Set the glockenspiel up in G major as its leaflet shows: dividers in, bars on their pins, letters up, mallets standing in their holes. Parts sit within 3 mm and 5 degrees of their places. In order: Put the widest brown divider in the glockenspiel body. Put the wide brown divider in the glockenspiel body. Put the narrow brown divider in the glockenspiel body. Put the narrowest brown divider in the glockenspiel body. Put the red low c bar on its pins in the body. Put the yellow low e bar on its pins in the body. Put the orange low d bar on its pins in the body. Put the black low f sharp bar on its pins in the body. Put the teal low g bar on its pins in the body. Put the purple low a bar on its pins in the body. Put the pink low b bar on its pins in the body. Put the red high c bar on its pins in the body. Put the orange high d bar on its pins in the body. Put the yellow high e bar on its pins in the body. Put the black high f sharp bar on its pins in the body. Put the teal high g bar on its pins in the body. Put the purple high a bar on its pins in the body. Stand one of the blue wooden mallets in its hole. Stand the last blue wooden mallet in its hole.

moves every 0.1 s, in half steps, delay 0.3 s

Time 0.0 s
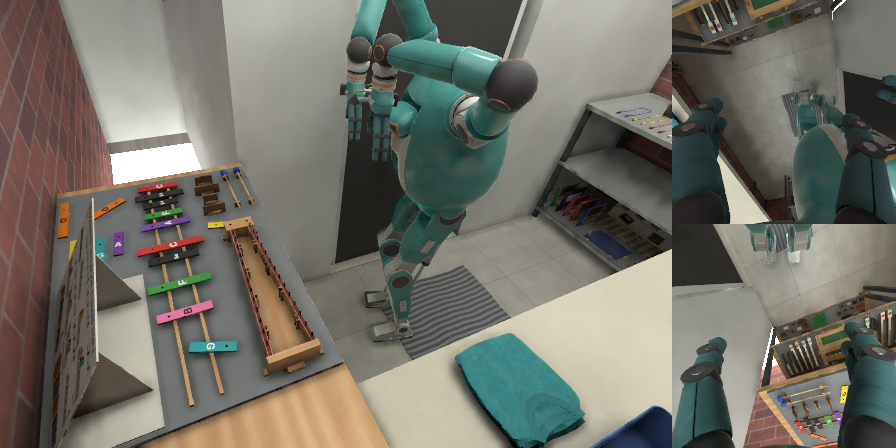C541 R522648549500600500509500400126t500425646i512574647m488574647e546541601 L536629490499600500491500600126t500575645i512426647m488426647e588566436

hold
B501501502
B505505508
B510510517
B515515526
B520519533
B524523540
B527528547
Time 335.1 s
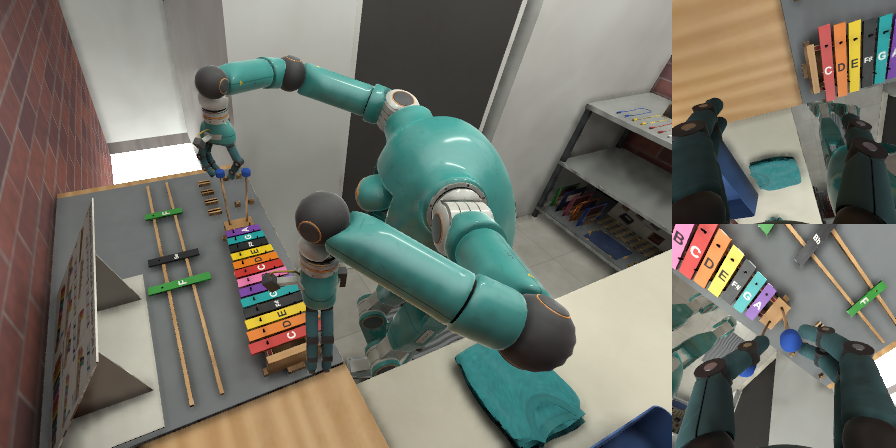C541 R436648467500600500406500534032t500475646i512524646m488524646e475603530 L501641350499600500489500599126t500575645i512426647m488426647e568601321

R506500498
R506500498
R506500498
hold
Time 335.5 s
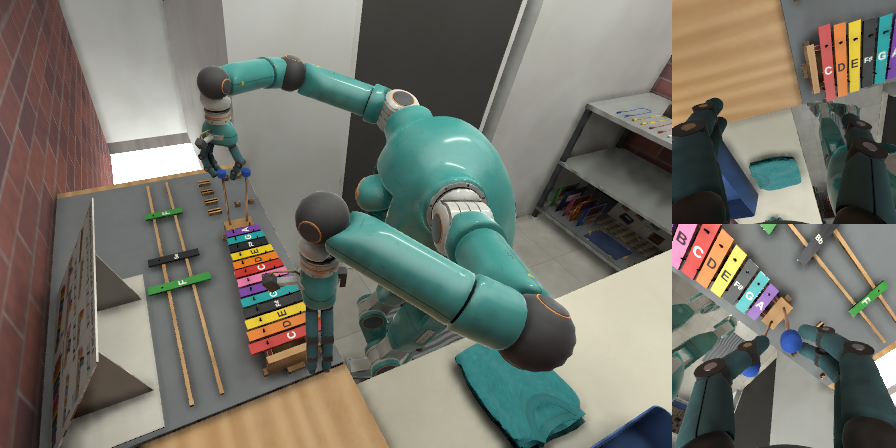C541 R438648467500600500406500534032t500475646i512524646m488524646e475603530 L501641350499600500489500599126t500575645i512426647m488426647e568601321

R501500498
R501500498
R504500499
hold
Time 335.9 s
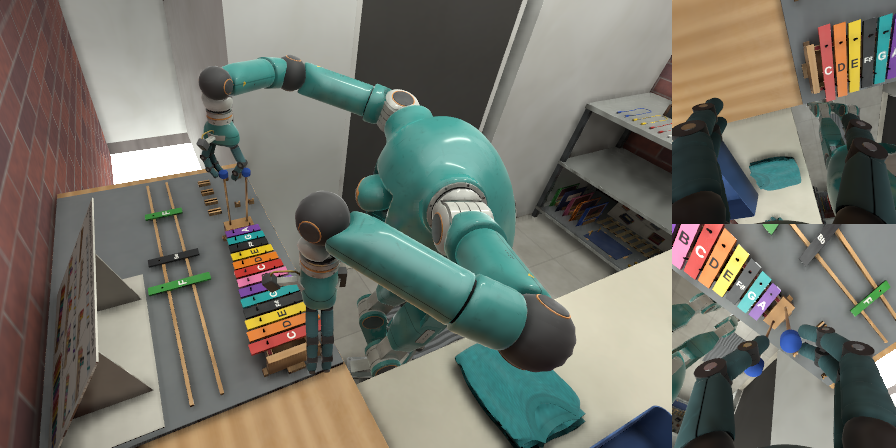C541 R439648466500600500406500534032t500475646i512524646m488524646e475603530 L501641350499600500489500599126t500575645i512426647m488426647e568601321

hold
hold
hold
hold
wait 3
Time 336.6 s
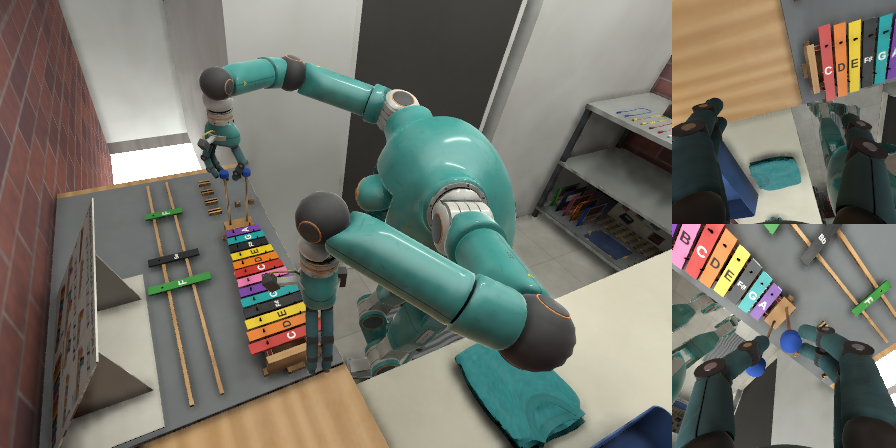C541 R439648466500600500406500534032t500475646i512524646m488524646e475603530 L501641350499600500489500599126t500575645i512426647m488426647e568601321

hold
hold
R502500499
hold
R502500499
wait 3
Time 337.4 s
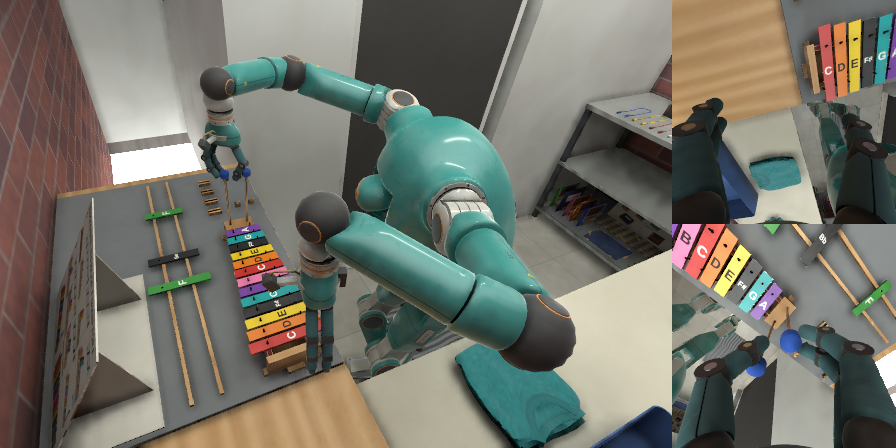C541 R440648466500600500406500534032t500475646i512524646m488524646e475603531 L501641350499600500489500599126t500575645i512426647m488426647e568601321

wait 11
R498500501
R496500501
R496500501
R496500501
R496500501
hold
hold
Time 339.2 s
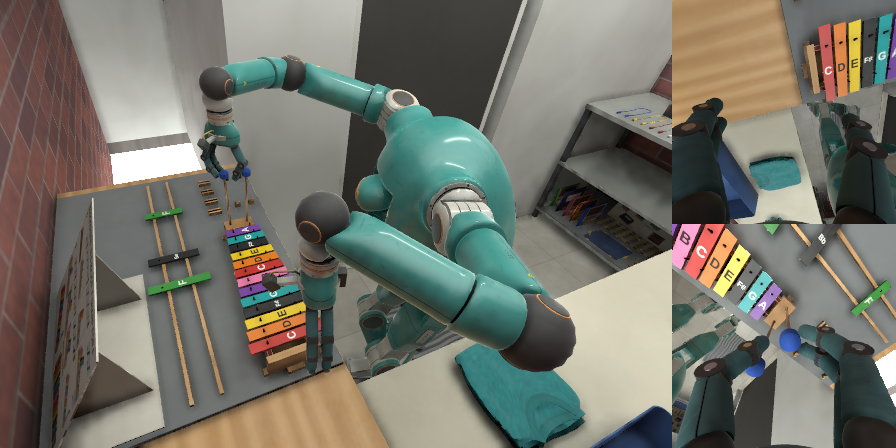C541 R439648466500600500406500534032t500475646i512524646m488524646e475603530 L501641350499600500489500599126t500575645i512426647m488426647e568601321

hold
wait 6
R500490500
R500480500
R500472500500506500500
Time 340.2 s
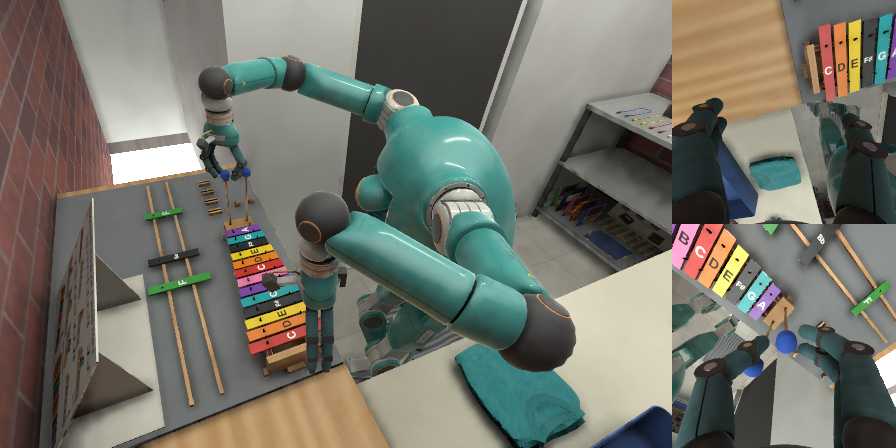C541 R438648466500600500406500534032t500475646i512524646m488524646e475603530 L501641350499600500489500599126t500575645i512426647m488426647e568601321

R500472500500518500500
R500478500500538500500
R500484500500556500500
R500488500500566500500
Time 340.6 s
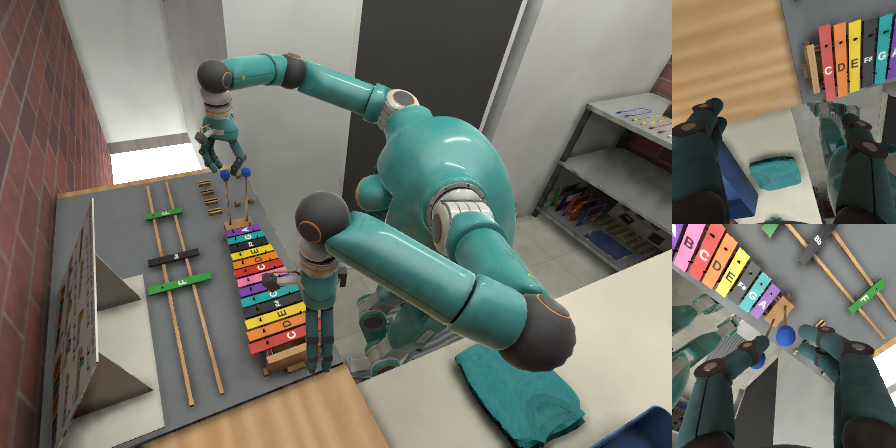C541 R438643466500600500407500538032t500475646i512524646m488524646e475601530 L501641350499600500489500599126t500575645i512426647m488426647e568601321

R502490501498572501500
R507492502498576501500
R509494504499576498500e506484507
R509498504499576498500
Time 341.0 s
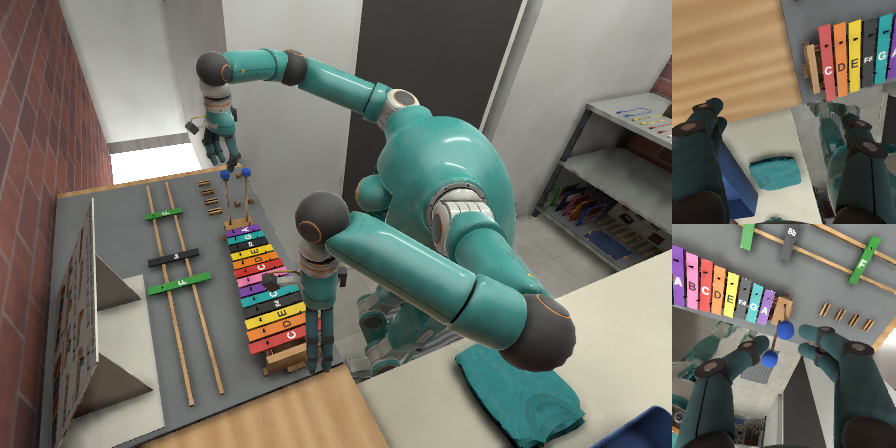C541 R438640466500600500432499573032t500475646i512524646m488524646e476599529 L501641350499600500489500599126t500575645i512426647m488426647e568601321

R512500505500576500500
R514500505500576500500
R514500505498576501500
R514502507498576501500
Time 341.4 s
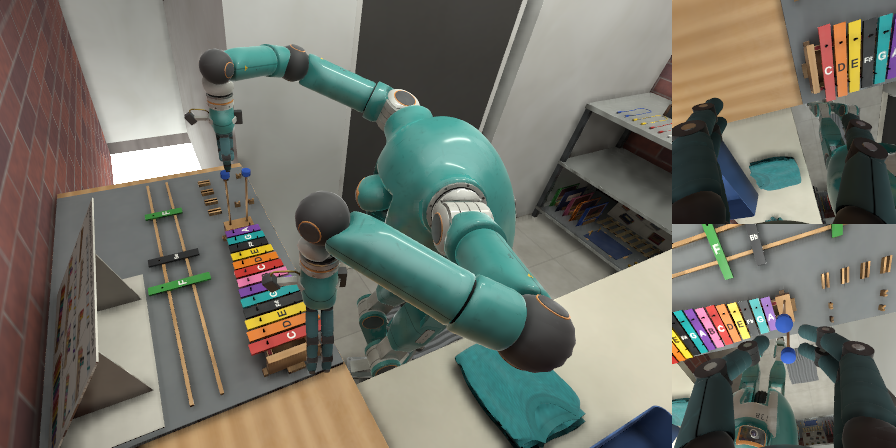C541 R440639467500600500483500599032t500475646i512524646m488524646e477596530 L501641350499600500489500599126t500575645i512426647m488426647e568601321

R514502507499576498500
R514502505499576498500
R514502505500576500500
R514502507500576500500
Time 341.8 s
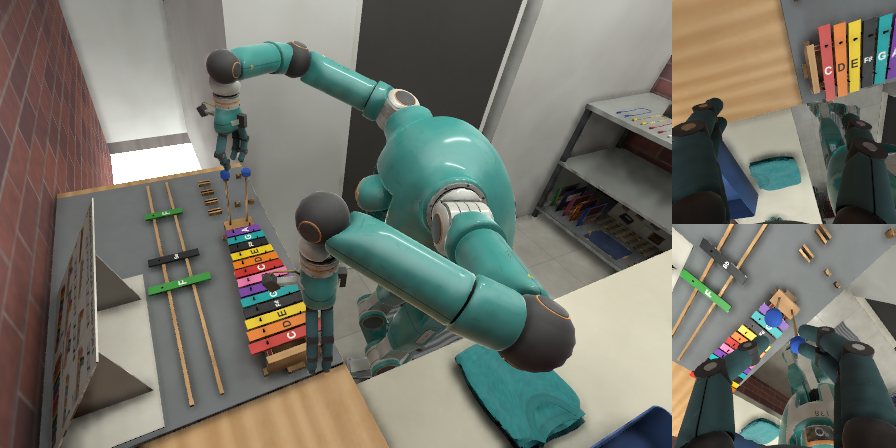C541 R444639468499600500540500592032t500475646i512524646m488524646e478595533 L501641350499600500489500599126t500575645i512426647m488426647e568601321

R514500505500576500500e509484510
R514500505498576501500e508482508
R514502505498576501500e509484510
R512502505499574498500
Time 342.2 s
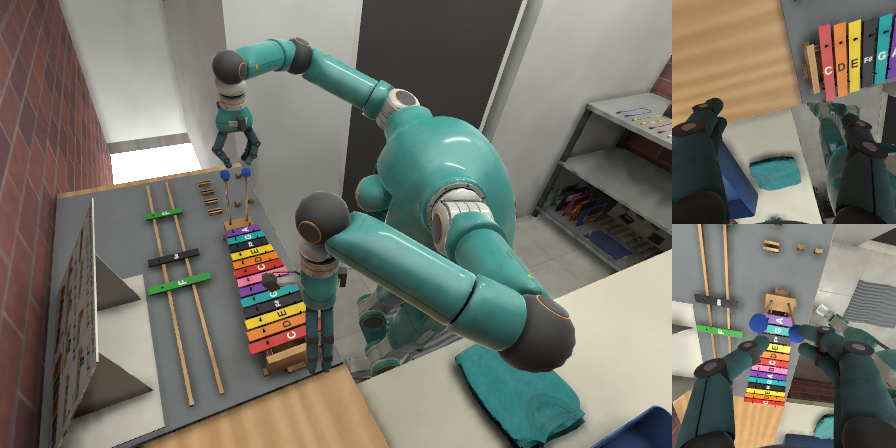C541 R447640470500600500583500555032t500475646i512524646m488524646e479593536 L501641350499600500489500599126t500575645i512426647m488426647e568601321

R512502505499572498500
R507504504500562500500
R505504503500550500500
R502504501500536500500
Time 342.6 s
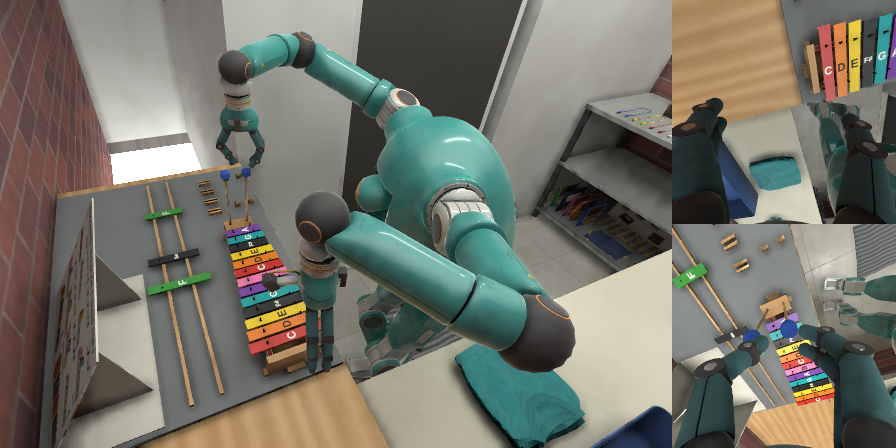C541 R449640471500600500600500502032t500475646i512524646m488524646e481589538 L501641350499600500489500599126t500575645i512426647m488426647e568601321

R502504499500522500500
hold
hold
R500500500500500500500
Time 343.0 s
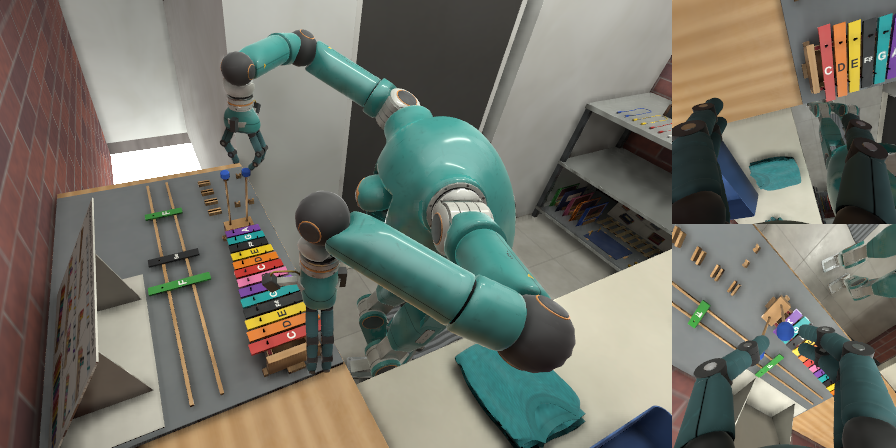C541 R450641471499600500595501468032t500475646i512524646m488524646e482588539 L501641350499600500489500599126t500575645i512426647m488426647e568601321

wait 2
R498508501
R498518501
R500526500
R499528498
R498522501
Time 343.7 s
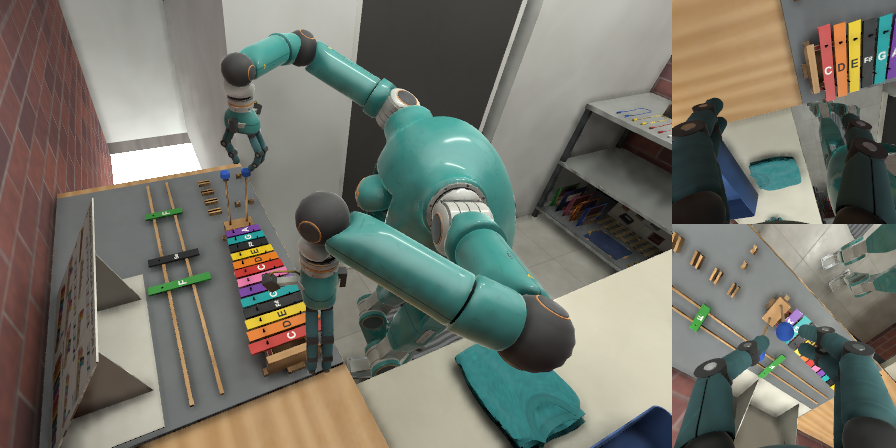C541 R450641471499600500594501466032t500475646i512524646m488524646e482588539 L501641350499600500489500599126t500575645i512426647m488426647e568601321

R496514501
R494506502
R494504502
R496502501
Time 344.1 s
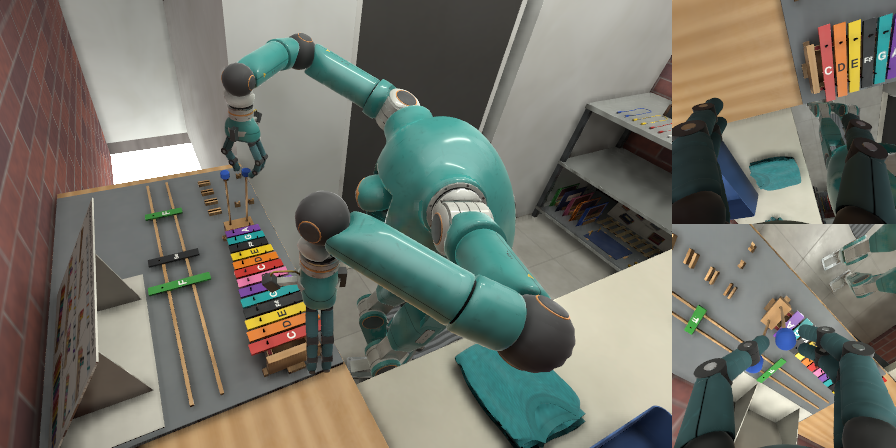C541 R450647471500600501594501466032t500475646i512524646m488524646e481591539 L501641350499600500489500599126t500575645i512426647m488426647e568601321

R496500501
R494498502
R494500502
R494500502
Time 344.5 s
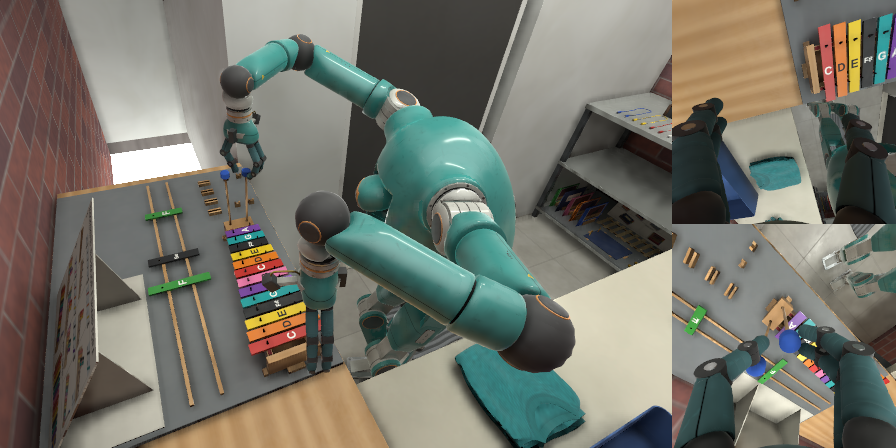C541 R449648471500600501594501466032t500475646i512524646m488524646e481592539 L501641350499600500489500599126t500575645i512426647m488426647e568601321

R495500504
R495500504
R494500502
R494500502
